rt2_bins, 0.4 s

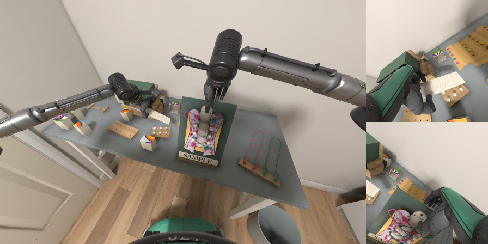R 479 -94 265, -1 0 -100, 96 -26 -1, 48, tips 15 12 125, 21 75 125, 4 75 125, -12 75 122, -28 78 109. L 558 161 152, 0 0 -100, -99 12 0, 23, tips 17 -20 107, 17 -72 108, 6 -45 63, -10 -43 55, -22 -42 50. Base. Head 0 41. Camera 120 0 540, 69 0 -72, 0 -100 0

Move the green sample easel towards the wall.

0 128 128 129 128 128 128 148 128 127 128 128 123 128 128 124 128 128 123 128 128 124 128 128 128 128 128 128 128 234 128 128 128 128 128 128 128 128 128 128 128 128 128 128 128 128 128 128 128 128
